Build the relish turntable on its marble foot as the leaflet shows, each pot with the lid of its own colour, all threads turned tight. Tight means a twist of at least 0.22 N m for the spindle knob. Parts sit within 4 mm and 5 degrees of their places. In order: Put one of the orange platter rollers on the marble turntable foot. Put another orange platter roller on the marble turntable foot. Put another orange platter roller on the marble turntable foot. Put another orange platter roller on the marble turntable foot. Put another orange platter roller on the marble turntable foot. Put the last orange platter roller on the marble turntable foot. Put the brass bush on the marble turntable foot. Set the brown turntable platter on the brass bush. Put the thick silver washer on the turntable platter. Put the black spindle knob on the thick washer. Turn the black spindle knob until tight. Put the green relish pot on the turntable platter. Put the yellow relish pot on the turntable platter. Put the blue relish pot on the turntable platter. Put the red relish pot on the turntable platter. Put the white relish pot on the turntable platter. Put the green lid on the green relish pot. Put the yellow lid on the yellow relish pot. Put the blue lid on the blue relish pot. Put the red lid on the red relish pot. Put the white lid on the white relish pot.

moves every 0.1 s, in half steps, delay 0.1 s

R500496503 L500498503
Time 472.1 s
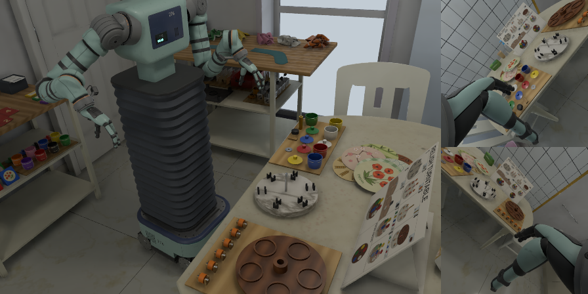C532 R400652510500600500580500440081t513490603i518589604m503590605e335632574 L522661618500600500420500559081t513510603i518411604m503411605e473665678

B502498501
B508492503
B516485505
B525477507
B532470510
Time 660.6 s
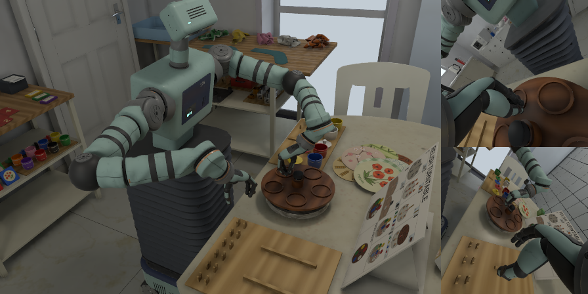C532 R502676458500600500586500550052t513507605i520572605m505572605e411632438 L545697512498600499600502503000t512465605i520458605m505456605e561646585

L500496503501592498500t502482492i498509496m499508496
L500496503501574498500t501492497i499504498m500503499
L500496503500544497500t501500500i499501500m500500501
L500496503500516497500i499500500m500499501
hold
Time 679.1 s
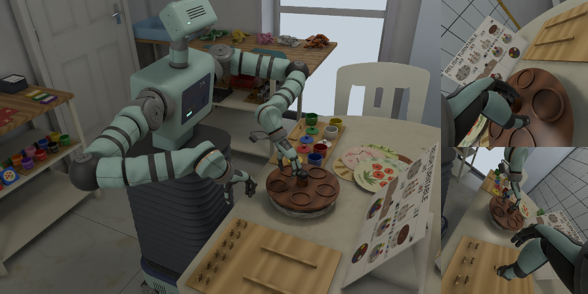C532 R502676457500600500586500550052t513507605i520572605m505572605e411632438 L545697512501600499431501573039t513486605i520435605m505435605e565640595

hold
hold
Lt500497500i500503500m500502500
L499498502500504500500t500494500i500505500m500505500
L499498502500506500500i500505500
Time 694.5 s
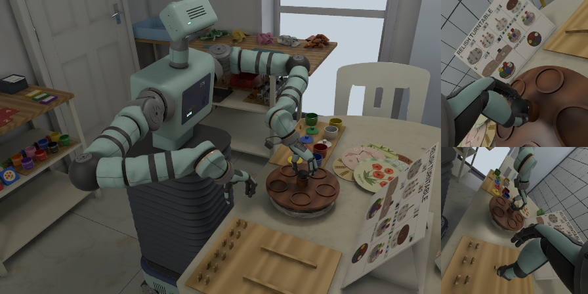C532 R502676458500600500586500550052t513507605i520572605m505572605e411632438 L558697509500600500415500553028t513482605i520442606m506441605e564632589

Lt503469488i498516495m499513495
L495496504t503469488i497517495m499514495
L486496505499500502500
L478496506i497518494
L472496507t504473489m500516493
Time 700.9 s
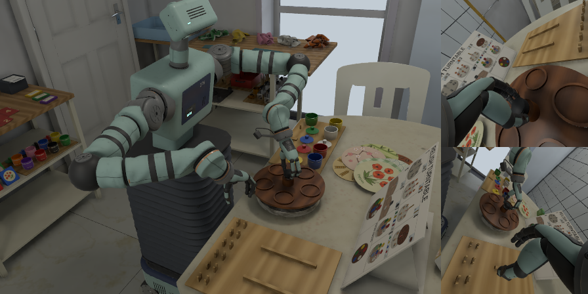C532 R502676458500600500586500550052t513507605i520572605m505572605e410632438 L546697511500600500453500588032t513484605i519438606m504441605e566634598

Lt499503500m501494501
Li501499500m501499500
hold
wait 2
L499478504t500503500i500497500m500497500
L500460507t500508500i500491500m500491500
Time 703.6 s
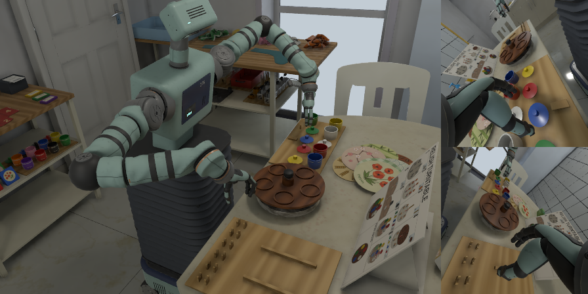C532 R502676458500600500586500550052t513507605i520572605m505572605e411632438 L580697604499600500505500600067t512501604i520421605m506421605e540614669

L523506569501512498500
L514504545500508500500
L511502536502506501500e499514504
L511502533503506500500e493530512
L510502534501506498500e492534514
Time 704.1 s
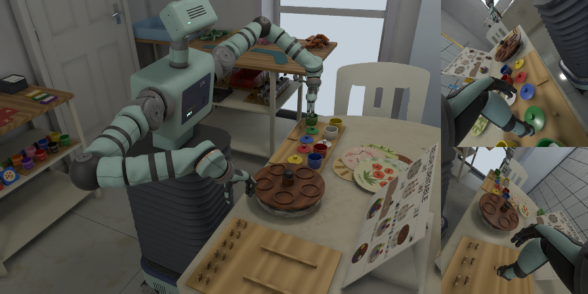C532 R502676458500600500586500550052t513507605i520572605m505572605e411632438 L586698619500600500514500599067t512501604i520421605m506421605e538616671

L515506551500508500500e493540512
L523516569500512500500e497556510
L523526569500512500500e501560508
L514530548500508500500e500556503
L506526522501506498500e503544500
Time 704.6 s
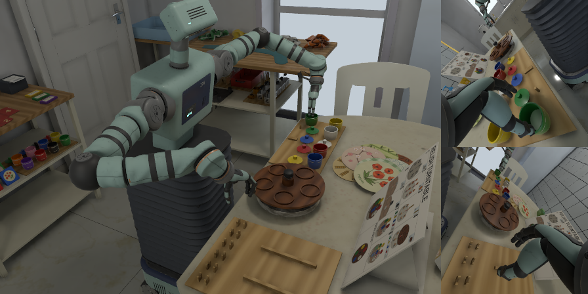C532 R502676458500600500586500550052t513507605i520572605m505572605e411632438 L592703636499600500524501597067t512501604i520421605m506421605e537628674

Le501518498
hold
hold
L497498500
L497504500
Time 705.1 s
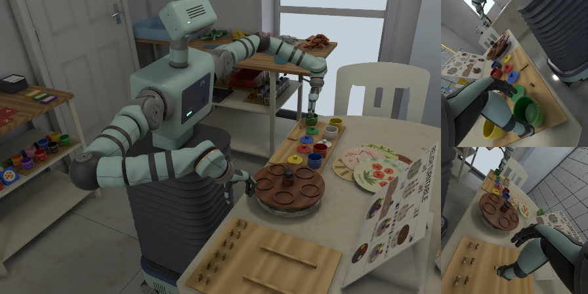C532 R502676458500600500586500550052t513507605i520572605m505572605e411632438 L592706637500600500526500597067t512501604i520421605m506421605e537633674

L498518499e497530500
L498528499e501546498
L500530500e501546496
L497522500e497534498
L497508500
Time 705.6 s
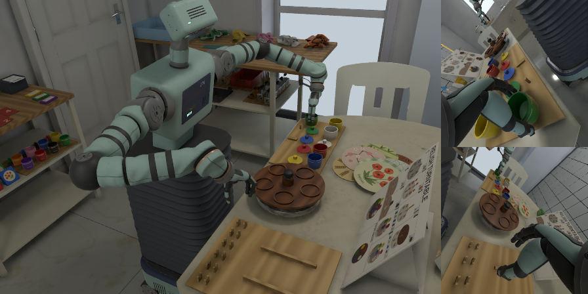C532 R502676458500600500586500550052t513507605i520572605m505572605e411632438 L593713637500600500526500597067t512501604i520421605m506421605e536641674

hold
hold
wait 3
L497496498
hold
hold
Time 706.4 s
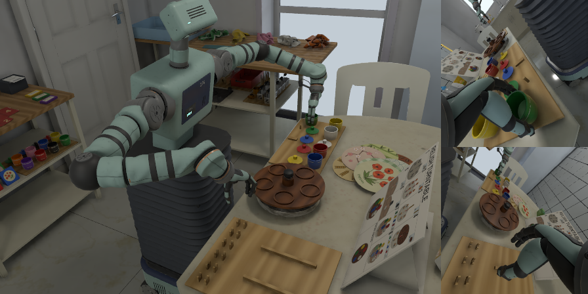C532 R502676458500600500586500550052t513507605i520572605m505572605e411632438 L592713637500600500526500597067t512501604i520421605m506421605e536643674

hold
Lt500495500i500505500m500505500
hold
Lt500495500i500505500m500505500
Lt500495500i500505500m500505500
Lt500495500i500505500m500505500
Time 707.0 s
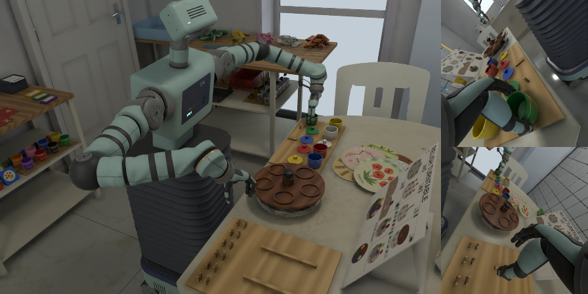C532 R502676458500600500586500550052t513507605i520572605m505572605e411632438 L592713637500600500526500597058t512497604i520426605m506426605e536643674

Lt500495500i500505500m500505500
Lt500495500i500505500m500505500
Lt500499500i500501500m500501500
Lt500493500i499502500m500502500
Lt501488499i499504500m500504499
Lt501485499i499506500m500506499
hold
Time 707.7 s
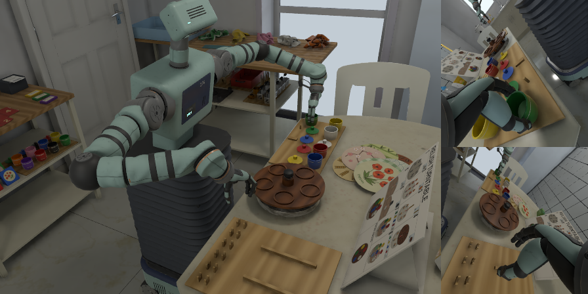C532 R502676458500600500586500550052t513507605i520572605m505572605e411632438 L592713637500600500526500597049t513492604i520431605m506430605e536643674

L497486498t501485499i500508499m500508499
L496468495e494492505
L487454481e487492511
L473448453e486484512
L463454428e491474508
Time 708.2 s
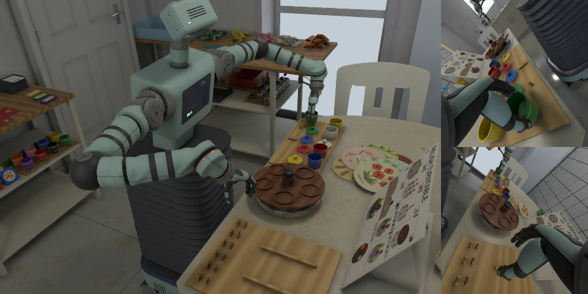C532 R502676458500600500586500550052t513507605i520572605m505572605e411632438 L591708635500600500526500597048t513492605i520431605m506431605e534641676

L455468412
L452478407
L451484404
L451486404
L450486403
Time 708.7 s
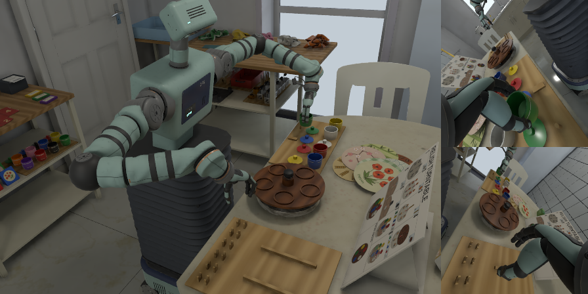C532 R502676458500600500586500550052t513507605i520572605m505572605e411632438 L580700611500600501526499597048t513492605i521432605m506431605e534636676

L450484403
L450484403
L451486404
L452486403
L451486402
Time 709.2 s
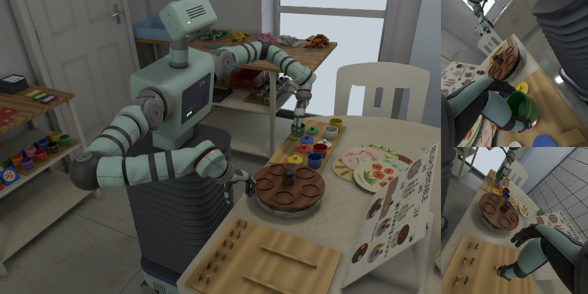C532 R502676458500600500586500550052t513507605i520572605m505572605e411632438 L568698588500600501526499597048t513492605i521432605m506431605e541642670

L451486404
L451484404
L451484404
L450486406
L450486406
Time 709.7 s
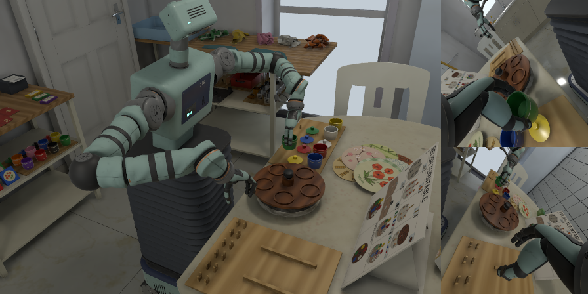C532 R502676458500600500586500550052t513507605i520572605m505572605e411632438 L553694558500600501526499597048t513492605i521432605m506431605e553652652

L452488407
L454496411
L463506428
L476518455
L487520481
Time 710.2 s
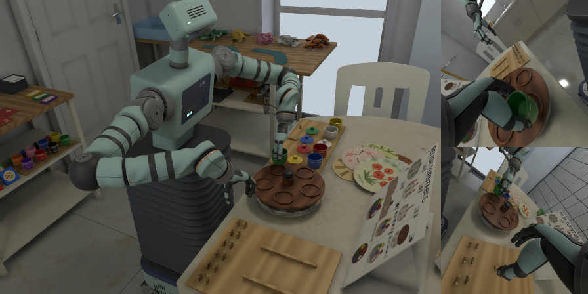C532 R502676457500600500586500550052t513507605i520572605m505572605e411632438 L541693534500600501526499597048t513492605i521432605m506431605e561659627

L495510496497498500500
hold
hold
hold
hold
hold
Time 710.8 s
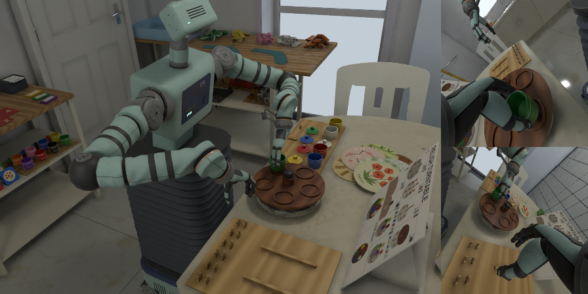C532 R502676458500600500586500550052t513507605i520572605m505572605e411632438 L539697531500600500525500597048t513492605i521432605m506431605e560662624

L501496506
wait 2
L499498502
hold
L499498502
L499504502
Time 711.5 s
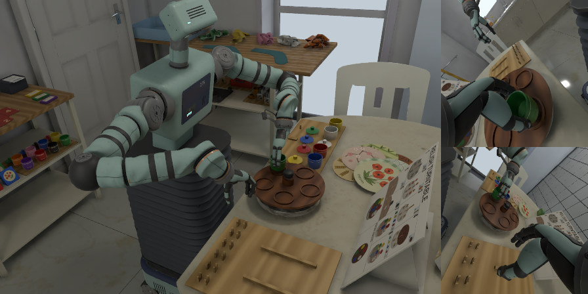C532 R502676458500600500586500550052t513507605i520572605m505572605e411632438 L540697531500600500525500597048t513492605i521432605m506431605e560662625

L500510500
L500514500
L499514502
L498506503501500498500
hold
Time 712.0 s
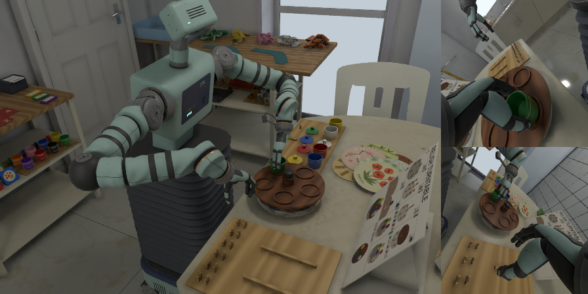C532 R502676458500600500586500550052t513507605i520572605m505572605e411632438 L540700531500600500525500597048t513492605i521432605m506431605e559664625

hold
hold
Lt500492500i499504500m500504500
L499498502500498500500t499500500i500501500m500501500
L499498502500496500500t500501500i500499500m500499500
L500498503500496500500t500501500i500498500m500498500
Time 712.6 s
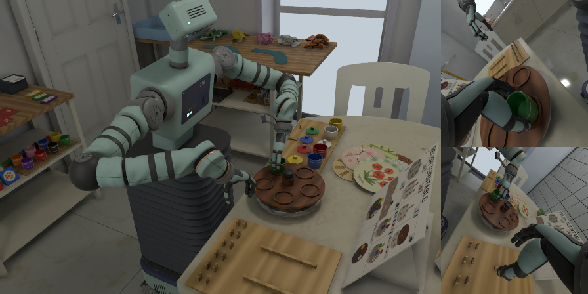C532 R502676458500600500586500550052t513507605i520572605m505572605e411632438 L539700531500600500524500597050t512494605i520431605m506430606e559664624

Lt500501500i500497500m500497500
L499496502500498500500t500502500i500497500m500497500
L499486502t500508500i500491500m500492500
L499470502t500506500e505492496
L500450503
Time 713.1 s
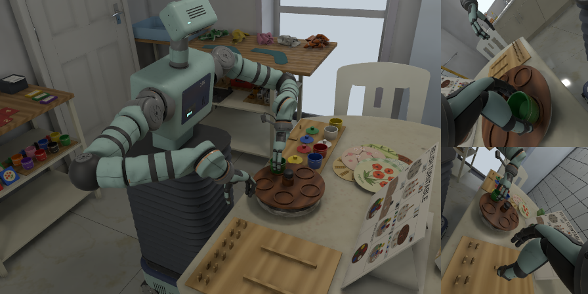C532 R502676458500600500586500550052t513507605i520572605m505572605e411632438 L540699531500600501522499598059t512497605i521426605m506426606e559664624

L504436508500498500500
L520442527500496500500
L538460550499492502500
L555482568499490502500
L565500580500488500500
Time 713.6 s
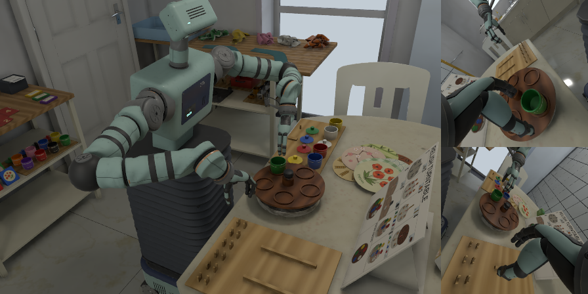C532 R502676457500600500586500550052t513507605i520572605m505572605e411632438 L546686538500600500518500598068t512501605i520421605m506421605e562654630

L569508585500488500500
L567512584500488500500
L568514583501488498500e465484571
L568514583501488498500e465484561
L567514584501486498500
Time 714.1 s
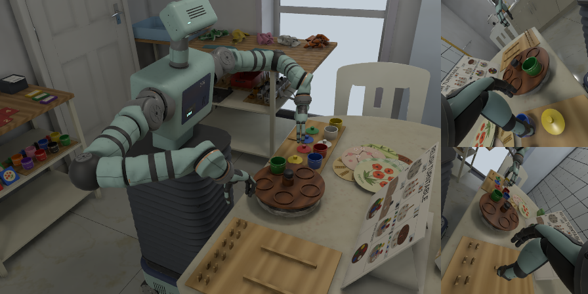C532 R502676458500600500586500550052t513507605i520572605m505572605e411632438 L565689561500600499506501600068t512501605i520421605m506421605e554648653

L567514584501486498500
L567514584500488500500
L568512583500488500500
L568512583503488500500
L567514581503488500500
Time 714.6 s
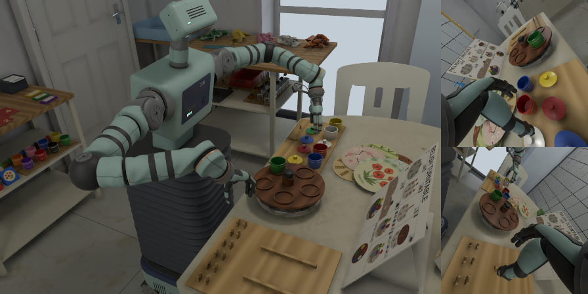C532 R502676458500600500586500550052t513507605i520572605m505572605e411632438 L585693584500600499494501600068t512501605i520421605m506421605e545642666

L567514581501488498500
L567514581501486498500
L567514581500486500500
L566514583501488498500
L564520579501488498500
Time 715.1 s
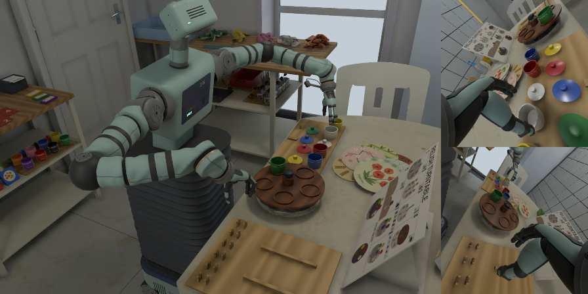C532 R502676458500600500586500550052t513507605i520572605m505572605e411632438 L604698607500600499482501598068t512501605i520421605m506421605e542643669

L558526573503488500500
L540532550503490500500
L521532525501494498500
L507518510
hold
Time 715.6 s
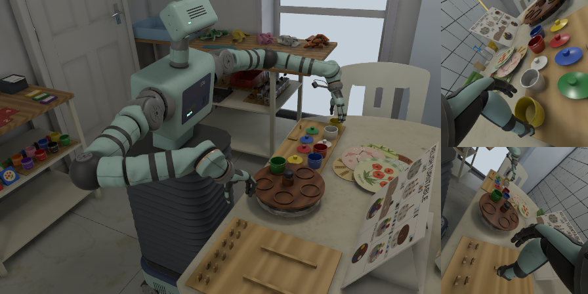C532 R502676458500600500586500550052t513507605i520572605m505572605e411632438 L616706621500600499474501596068t512501605i520421605m506421605e544650665

L497498498
hold
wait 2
L498496499
L497496498
hold
